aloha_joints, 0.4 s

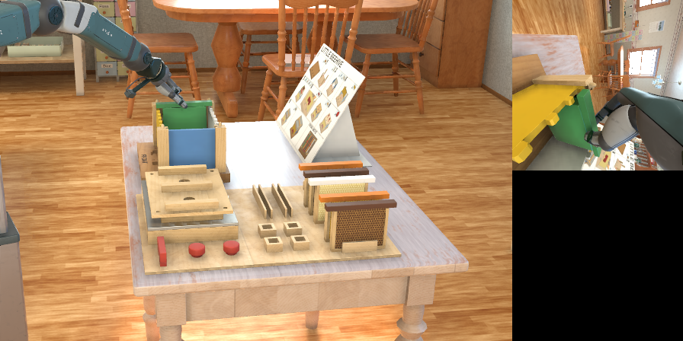R joints 59 76 46 3 -56, 474 -719 164, -19 -64 -74, 95 -30 2, 7, tips 15 30 124, 16 60 125, 7 45 63. Torso joints 716. Base. Camera -1503 87 804, 82 -43 -37, -46 -89 2
[1.025, 1.328, 0.806, 0.060, -0.969, 0.07, 0.015, 0.030, 0.124, 0.016, 0.060, 0.125, 0.007, 0.045, 0.063, 0.716, 0.000, 0.000, 0.000]

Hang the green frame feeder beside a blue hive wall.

[1.024, 1.341, 0.781, 0.086, -0.978, 0.00, 0.016, 0.042, 0.121, 0.018, 0.048, 0.121, 0.006, 0.045, 0.063, 0.716, 0.000, 0.000, 0.000]
